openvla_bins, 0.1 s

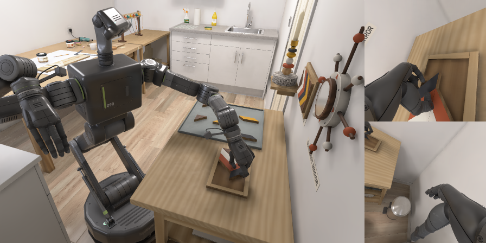R -368 58 662, -2 85 53, 71 39 -59, 96, tips 15 -12 123, 21 106 124, 4 106 125, -13 107 122, -28 104 102. L 224 202 902, 9 81 58, -44 -49 75, 16, tips 17 -25 107, 17 -67 108, 7 -45 62, -10 -42 56, -22 -42 50. Base. Camera 663, 2 -85 -53

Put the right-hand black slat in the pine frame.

128 128 128 128 128 128 255 128 128 128 128 128 128 128 128 128 128 128 128 128 128 128 129 122 126 128 128 128 58 128 128 128 128 128 128 128 128 129 128 129 129 128 127 127 128 128 128
